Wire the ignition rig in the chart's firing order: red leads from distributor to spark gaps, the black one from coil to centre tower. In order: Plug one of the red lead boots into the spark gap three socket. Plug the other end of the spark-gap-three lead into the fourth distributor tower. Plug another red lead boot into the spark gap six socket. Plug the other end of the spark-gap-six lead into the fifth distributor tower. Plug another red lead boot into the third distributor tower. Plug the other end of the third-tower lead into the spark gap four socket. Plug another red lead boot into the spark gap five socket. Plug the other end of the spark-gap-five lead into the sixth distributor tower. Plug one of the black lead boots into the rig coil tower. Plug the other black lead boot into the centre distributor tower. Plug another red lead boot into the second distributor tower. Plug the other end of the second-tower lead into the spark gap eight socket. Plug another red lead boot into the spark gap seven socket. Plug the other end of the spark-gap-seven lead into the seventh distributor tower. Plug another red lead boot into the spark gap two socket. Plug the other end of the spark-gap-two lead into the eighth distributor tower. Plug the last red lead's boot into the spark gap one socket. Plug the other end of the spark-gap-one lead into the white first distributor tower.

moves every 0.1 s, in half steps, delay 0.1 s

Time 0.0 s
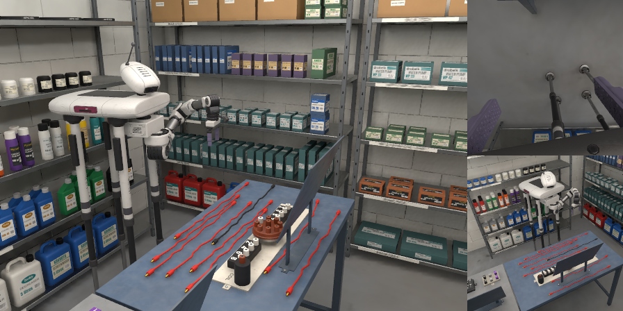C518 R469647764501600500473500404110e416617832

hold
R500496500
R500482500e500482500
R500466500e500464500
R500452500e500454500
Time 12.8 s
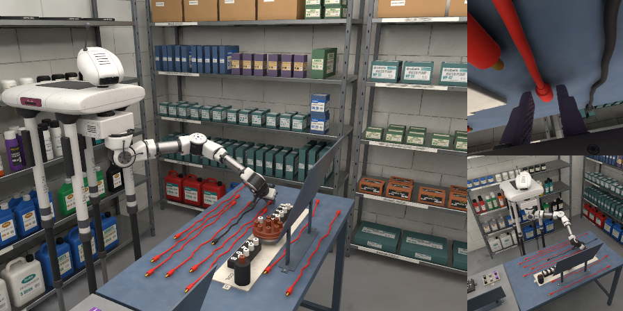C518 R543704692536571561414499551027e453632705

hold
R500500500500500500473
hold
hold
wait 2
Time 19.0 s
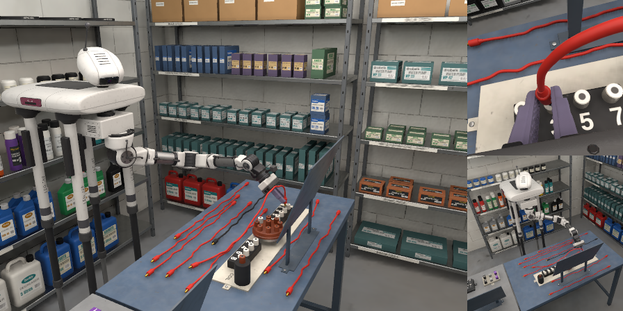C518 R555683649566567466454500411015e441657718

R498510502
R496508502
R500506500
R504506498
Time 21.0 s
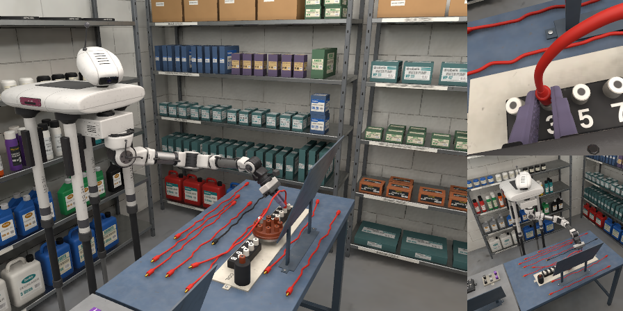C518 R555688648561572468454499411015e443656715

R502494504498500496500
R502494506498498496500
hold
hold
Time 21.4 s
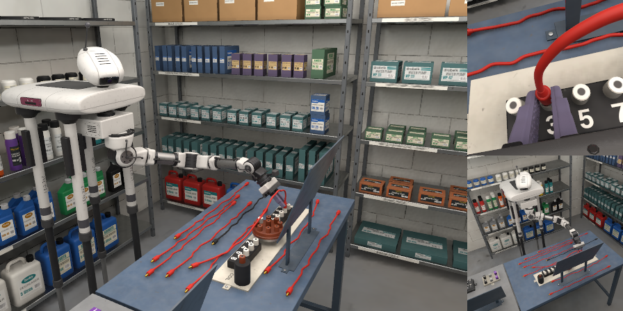C518 R555688648563571467454499411015e442657716

R502494504
hold
R502496504
R502498504500500498512
hold
R502500504
hold
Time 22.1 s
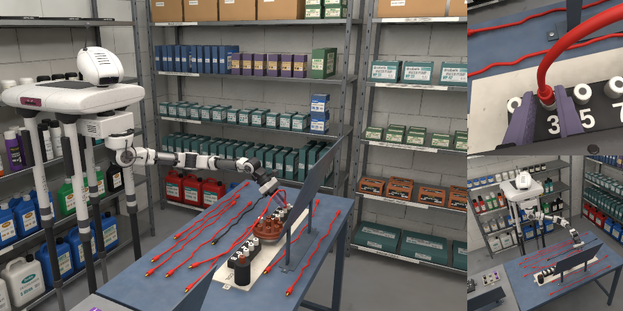C518 R555688649563570467454500411027e442657716

R498498502
R486480508
R470464516
R446456530e470486550
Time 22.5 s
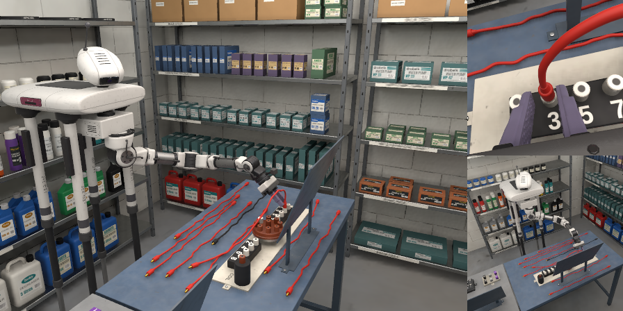C518 R553685650563570467454500411027e441657718

R430454540500498504505e460482560
R432442542500494514500
R442430538500488524500
R458422532498484532500
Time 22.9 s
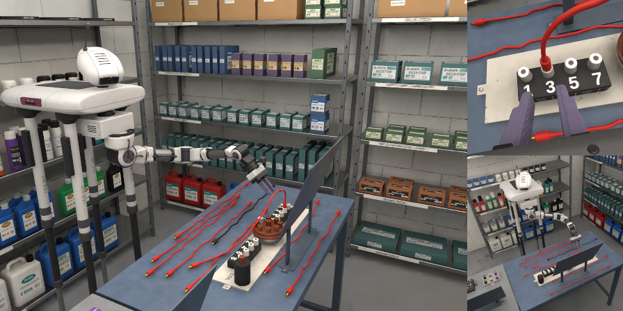C518 R540673658560574469458497410027e434653728

R468424524498482534500e518430496
R468428510498482536500e524426486
R460436496498482536500e522438482
R444452476498482534500e520452480
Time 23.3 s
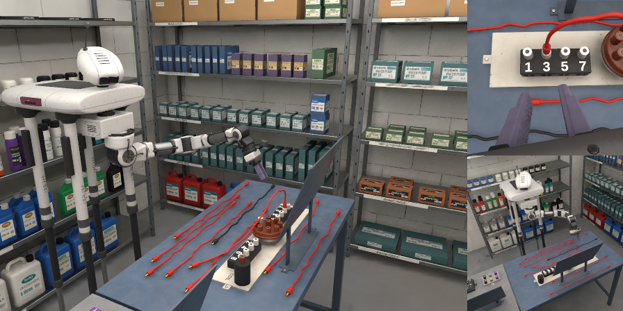C518 R530656661542587475474485405032e438636728

R432466458498482534500e520460478
R420478441498484532500
R414488429498484530500
R412494425498484530500e518482474
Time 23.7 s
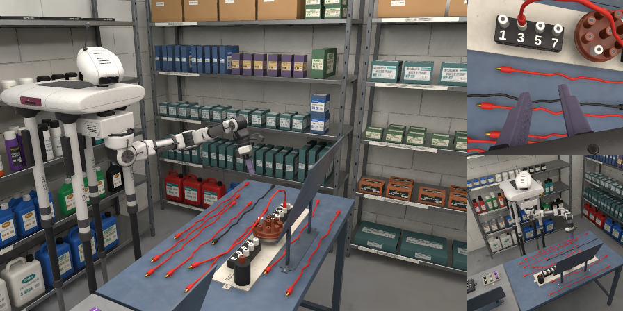C518 R514651649524594477491479403032e442630723

R413496423498484532500e520482470
R413498421498484532500e522492466
R415500417498484532500e526498458
R421506415498484532500e528502452
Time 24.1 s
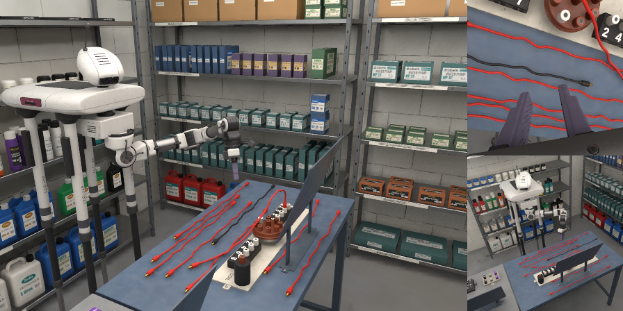C518 R498650634507597477506477403032e445628718

R425510414496484532500e526506452
R431516410496484532500e528512444
R437520406498484532500e528514438
R443528404498482532500e526522438
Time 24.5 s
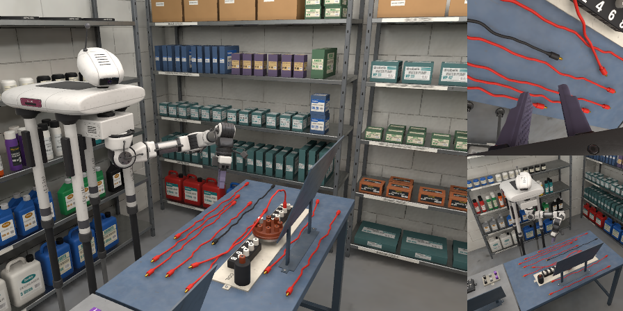C518 R483653615488596474523478405032e451629708

R449532404496482532500e524528434
R455536404496484532500e520532434
R461542402496484530500e516538434
R467544402496482530500e514538428
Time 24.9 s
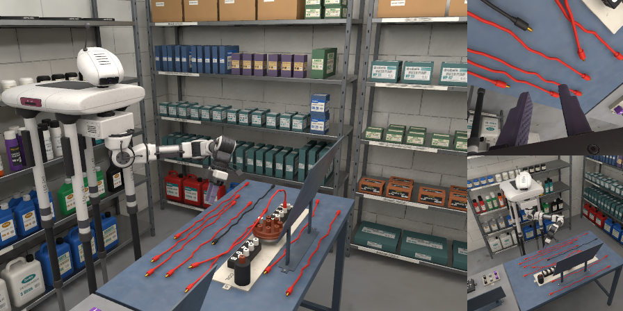C518 R472660594469590470539483410032e457634694

R469546402498482530500e510538428
R473546402498484530500
R475546402496484528500
R475552406496484528500
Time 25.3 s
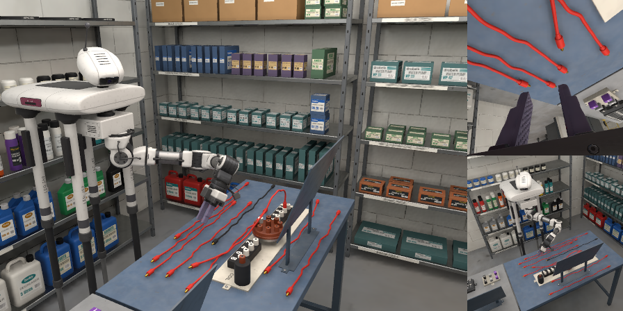C518 R465671570452579462555493416032e460645674

R481560416496484526500
R494576446496488518500e490546462
R508588478498494510500e488542484
R516580500e490536496
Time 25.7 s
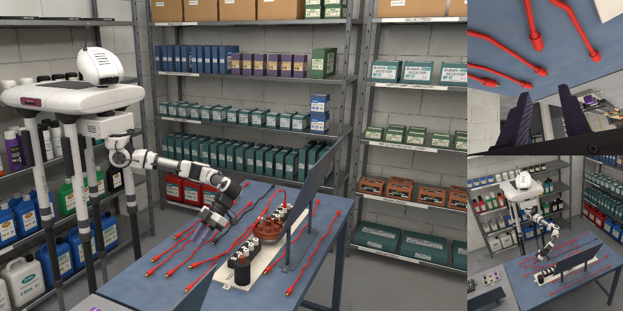C518 R464687558444571457562501421032e458655665

R514562506
R508532506
R502510502
hold
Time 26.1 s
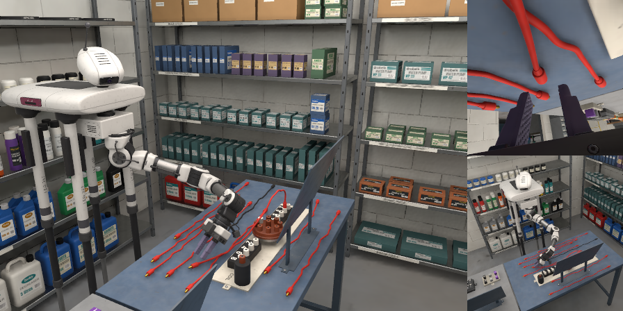C518 R465695559444571457562501421032e457659665

hold
R492514496500500500495
R482528492
R478536490
R482534492498498502500
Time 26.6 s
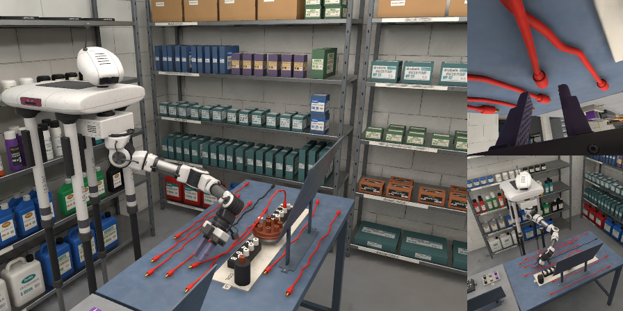C518 R464698558444571457562500421027e456661664

R488530496
R496524500500500500500
R500514500
hold
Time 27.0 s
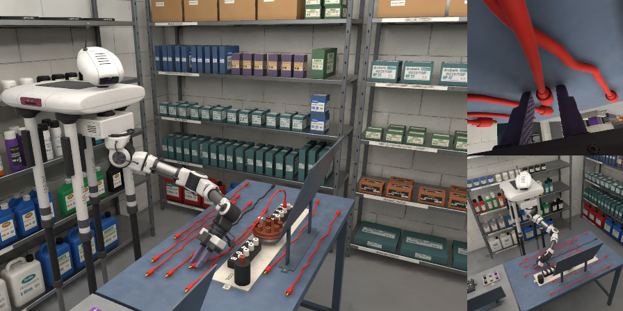C518 R461704557444570456562500422027e454665664

hold
R500510500500500500473
hold
R500510500502500498500
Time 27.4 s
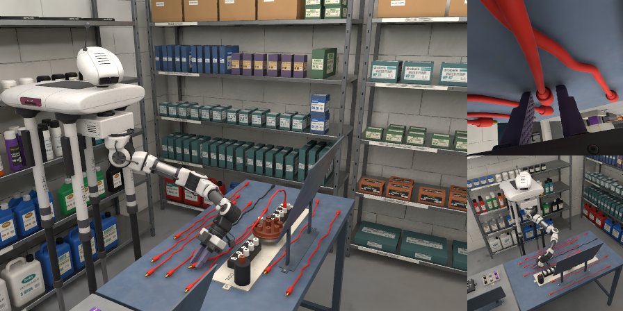C518 R461704557443569455562500422027e454665664

hold
hold
hold
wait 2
R500486498e506486502
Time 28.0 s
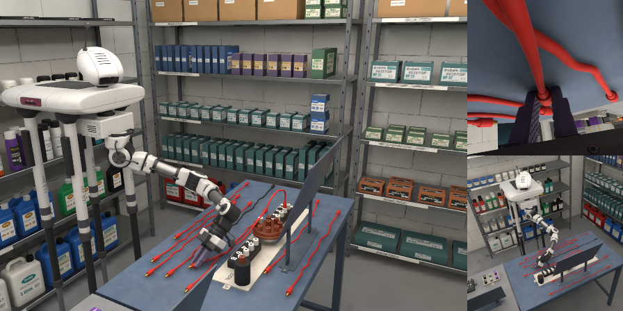C518 R461704557444570456562500422015e454665664

R500460500e512470504
R498426512504504492500e516454510
R496408526508508484500e518442516
R496402538512514478500e520426518
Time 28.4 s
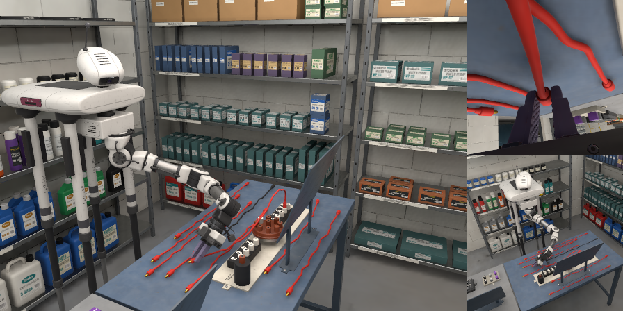C518 R461696557445572457561500421015e456659666

R496402546514516476500e518418518
R496400548514516474500e514414516
R496402548516516472500e510410512
R496402548516516472500e506410510
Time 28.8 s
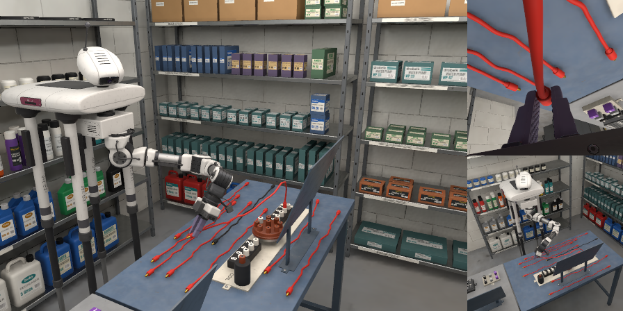C518 R460672568457586471551497414015e461637670

R496402548516518472500e500408510
R500406550516518470500
R506412550514518468500
R512424548512518468500e484406520
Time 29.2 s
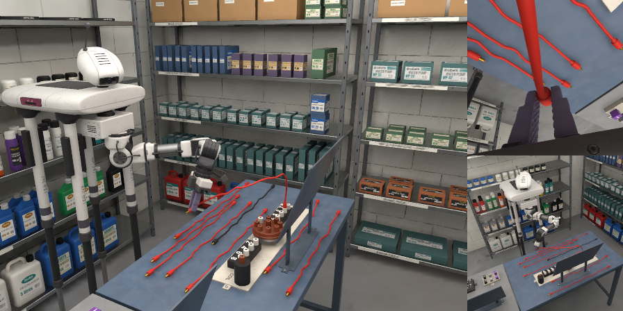C518 R459654577472595485541497409015e460623672

R518438548512518468500e480408526
R522452548510518468500e480430530
R528464548508518468500e482450534
R532476546508520468500
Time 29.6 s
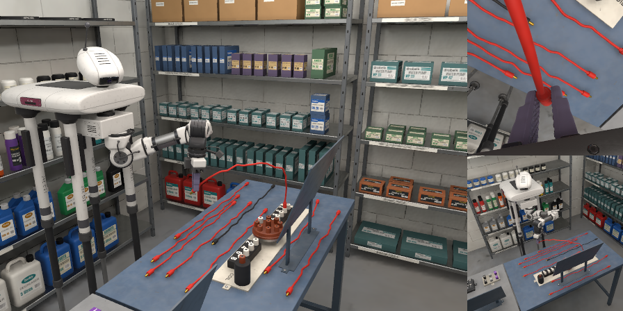C518 R463639589498600496526497404015e455603679

R536482546506520468500
R540490544504520468500
R544498544504520468500
R548506542502520466500
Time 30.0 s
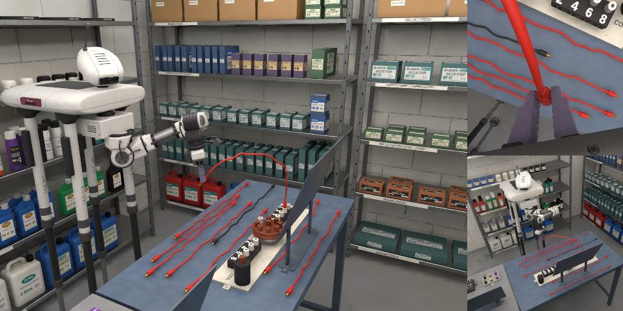C518 R470636598518598499513497401015e453600686

R554510538502522468500e486502556
R560518536500524470500e486510558
R566526534500524470500e492534558
R574536532498524470500e496556558
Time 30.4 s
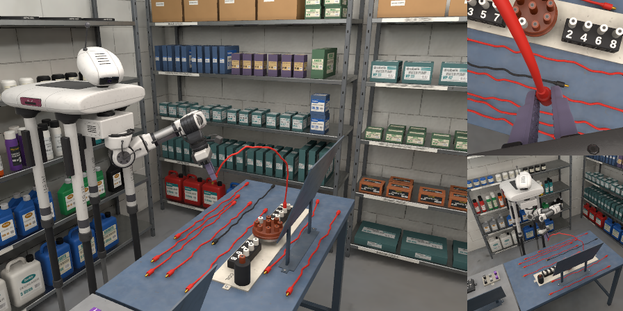C518 R483638607543590495493498400015e450604701

R582546527496526472500e492558560
R586554523494528476500e488556556
R588560519494528478500e488562550
R590562515494526480500e490566540
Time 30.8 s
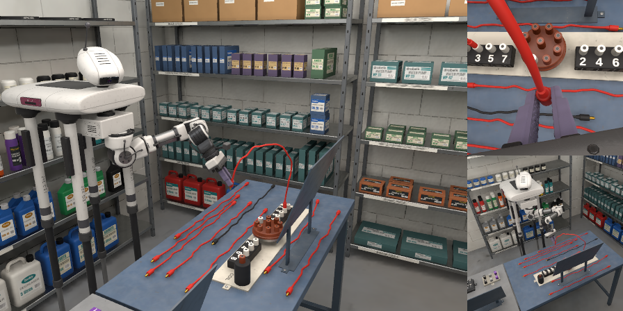C518 R498647613556581485476499403015e448613710

R592564509494524482500e494566526
R592560499494522486500e500558510
R596554487494516488500e510548488
R596546471496510492500e524538460
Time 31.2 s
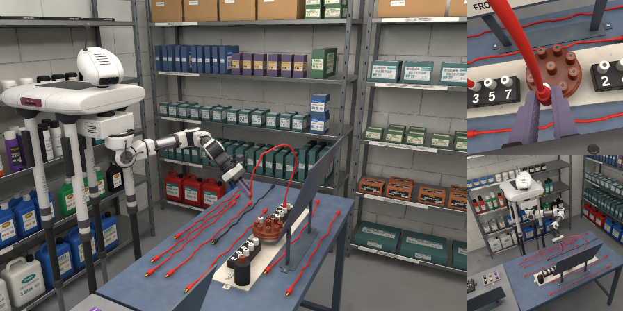C518 R517660615562573471459500409015e447626715

R596538459e532528438
R586532457e530518434
R574528460e526514436
R552526470
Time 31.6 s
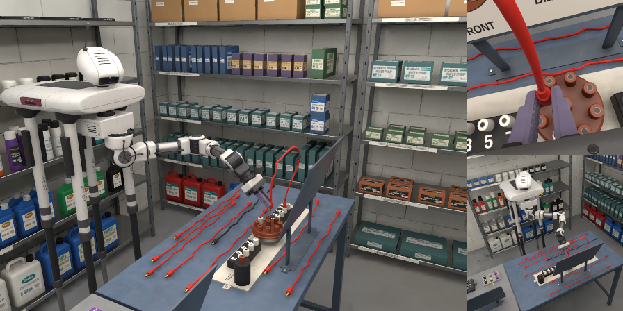C518 R537669608563570468454500411015e453633704

R532528480
R514516490
R504506496
hold
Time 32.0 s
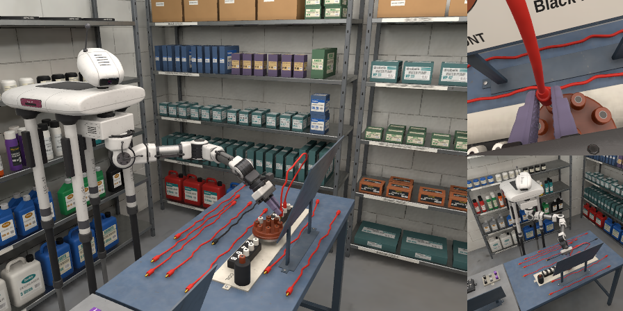C518 R545674604564570468454500411015e456635697

hold
hold
hold
R498508498498500496500
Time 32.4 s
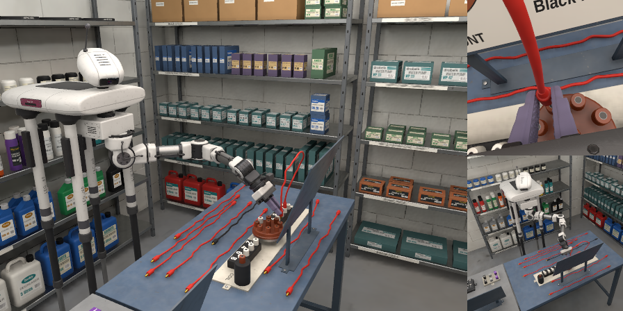C518 R545675604564570468455500411015e456635697

R496516496496500494500
R498518498
R500514500
R496512500
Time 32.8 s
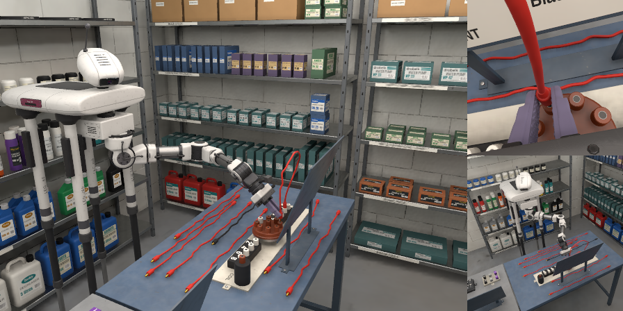C518 R545677603565568467455500411015e455638698

R494508502
R500506500
R506508498
R504508498
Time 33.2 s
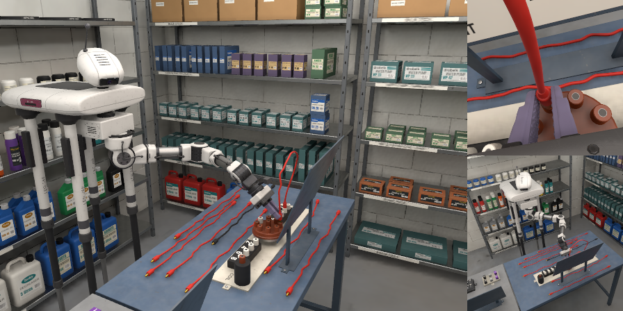C518 R545679603566568466454500411015e455639698

R502508500
R502510500
hold
hold
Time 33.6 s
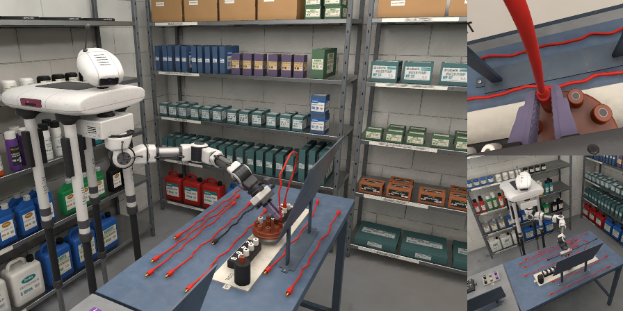C518 R545679603565568466455500411015e455640698

hold
R502514500500500498500
R502524500498500496500
R504526500500500502500
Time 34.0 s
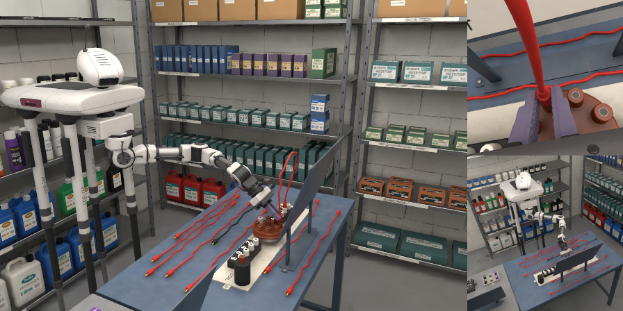C518 R544680603566567466454500411015e455640698

R504528498504500508500
R506528498508500512500e508486480
R506524498508500514500
R506520498508500512500
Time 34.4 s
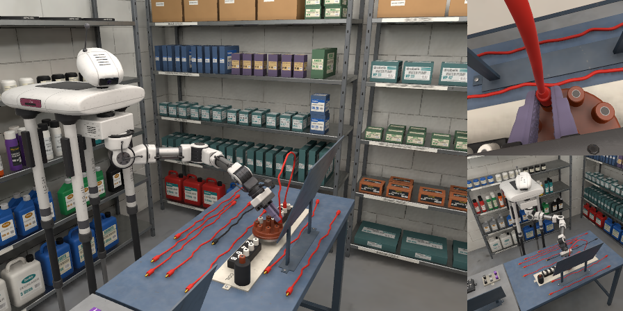C518 R545681603564570467454500411015e456640697

R506518498506500510500
R506512500
R504506500502498502500
R502502500500498498500
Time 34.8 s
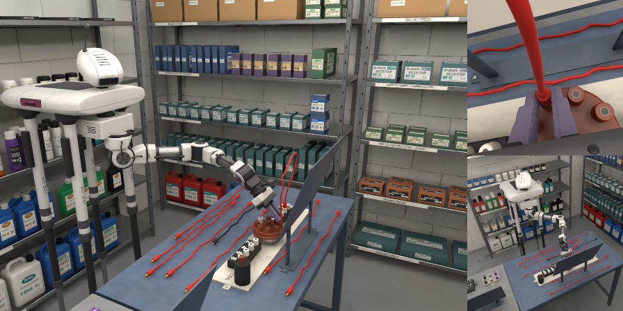C518 R545681603561573469454500411015e456638695

R502498500498500496500
R502498500498500496500
hold
hold
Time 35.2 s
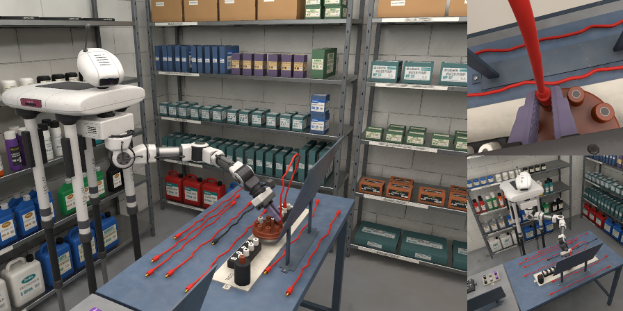C518 R545681603562572468454500411015e456638696

R502500500
R504504500498500498512
hold
R504504500500500500500
hold
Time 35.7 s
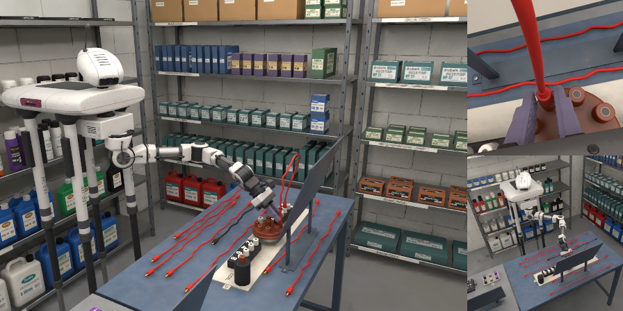C518 R545682603563571468454500411027e456639696

R496496502
R484478508
R470462516
R446456528e482472552
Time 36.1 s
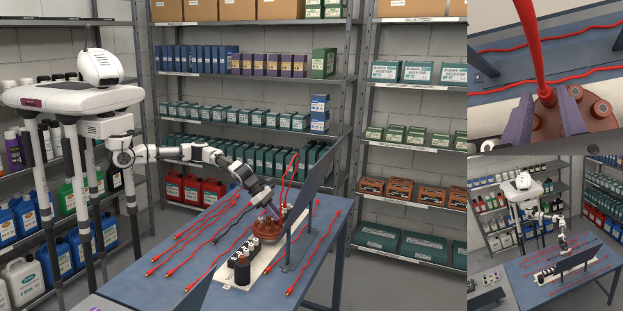C518 R543679604563571468454500411027e456638697

R424460533500498502505e478468560
R414462517496490512500
R414466491494484524500
R422466469492480530500
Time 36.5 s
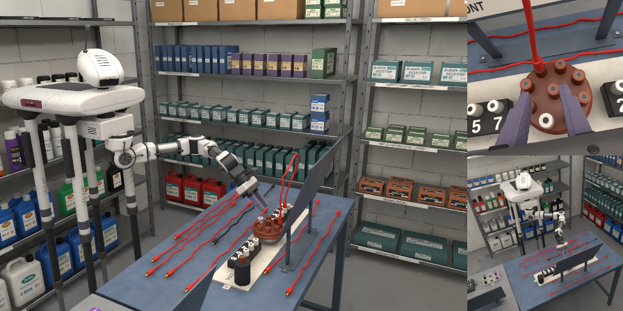C518 R525669608559575469460494408032e452632707

R430470460492478532500e514476466
R436470456492478532500e516474458
R438472456492478530500e516478454
R438474456492478530500e514484456
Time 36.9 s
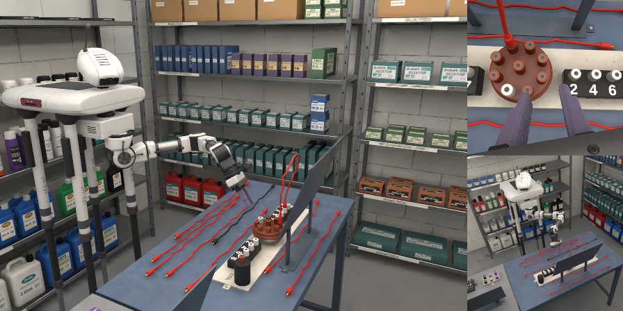C518 R512663600547584472476482405032e454628702

R438472456492478530500e512484458
R438474456492478530500e512488454
R436478456490478532500e510492458
R434484456490478532500
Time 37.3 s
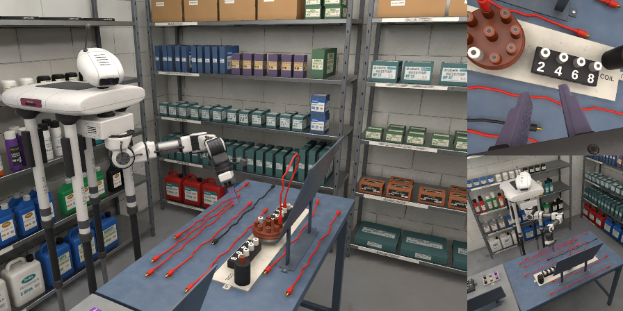C518 R497657589530591472500471404032e458624691

R436488458492478530500
R434494458492478530500
R432500458490478530500
R432504458490478530500e506516470
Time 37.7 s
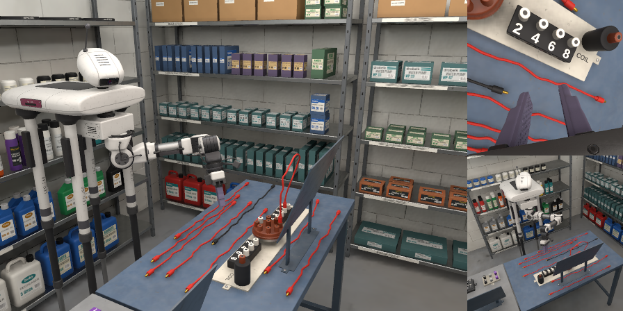C518 R483656579514594469523467409032e459626683

R432508460492478530500e504516476
R428514460492478530500e504522474
R428520460492478530500e502530480
R428522458490478530500e502530482
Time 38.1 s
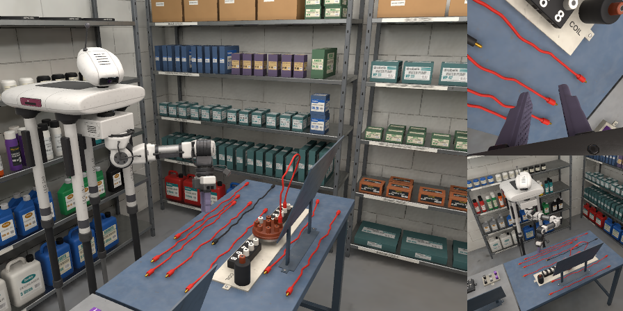C518 R468658570499593464545468417032e460630677

R428530460490478530500
R428532460490478530500
R426540462490478530500
R426542462490478530500
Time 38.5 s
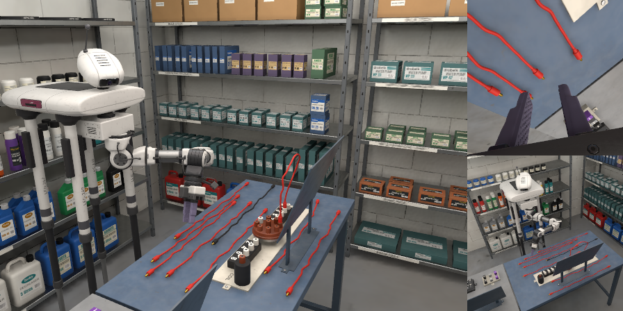C518 R455664562487589457563474427032e460637675

R424544459492478530500e494552488
R424544459492478530500e492552488
R426544462490478530500e488560488
R428546462490478530500e486564490
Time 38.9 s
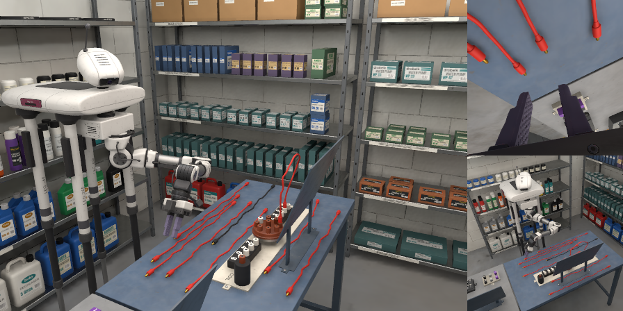C518 R437675552475581447580486442032e459652671

R430548464490478530500e482566492
R442562478492482526500e478570504
R462574492494486520500e474572518
R484570506496492512500e476558526
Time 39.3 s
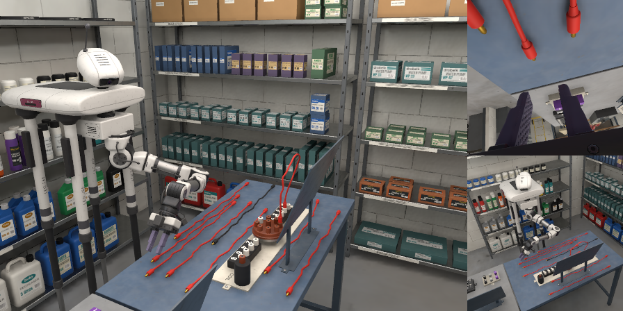C518 R425686547469573439588498453032e456663670

R502556514e482538526
R506532512
hold
hold
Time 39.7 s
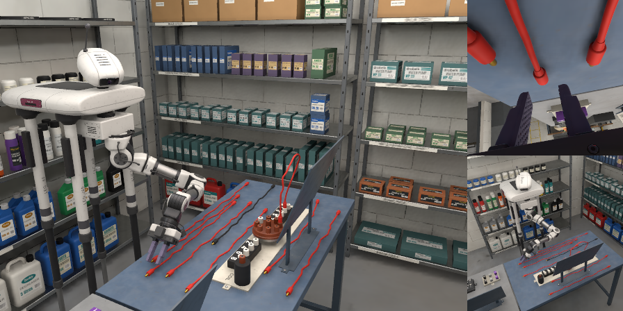C518 R425696549468571437589501455032e451672675

hold
R496514494504500498495
R490526486506500496500
R488532484506500496500
R492530488506500496500
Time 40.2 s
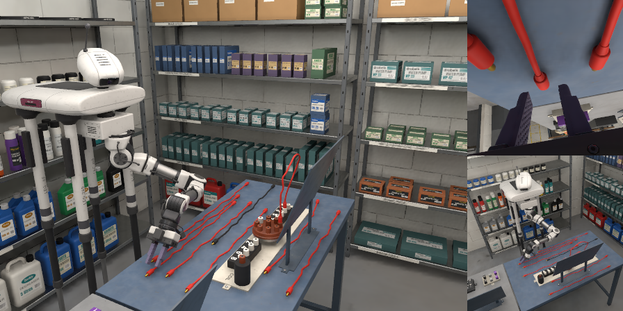C518 R424698548469573439589500455032e452672673

R494526494
R498522498
R500514498e500500500
hold
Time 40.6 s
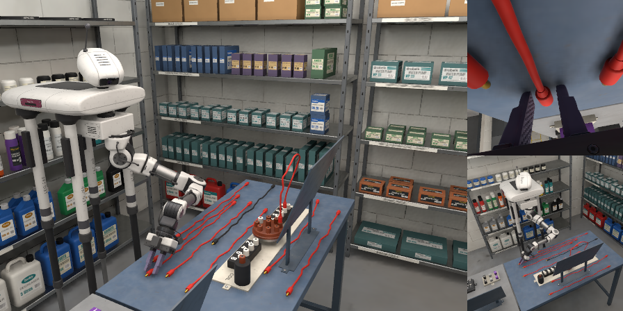C518 R423704546470574440589500455027e451673670

R500508500502500500500
R500508500502500500473
hold
hold
hold
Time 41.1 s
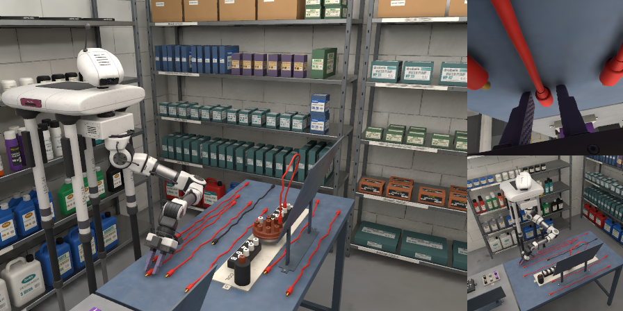C518 R423704546470574440589500455027e451672670

hold
hold
hold
hold
R500484498
